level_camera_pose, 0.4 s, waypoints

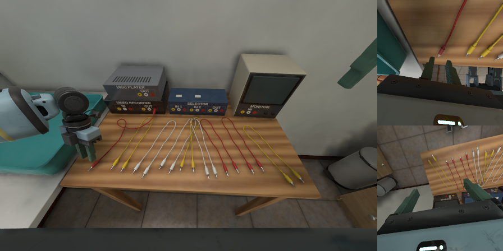R 334 109 199, 0 100 0, -100 0 0, 110. L -369 421 219, -11 91 -39, 96 0 -28, 28. Base. Head 0 49. Camera 481, 0 75 66, 100 0 0
R583527300500600500400500500110 L408605305489591461596500472028 B500500500 E500500

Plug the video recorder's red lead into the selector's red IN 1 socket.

L408617304484591462592500461028
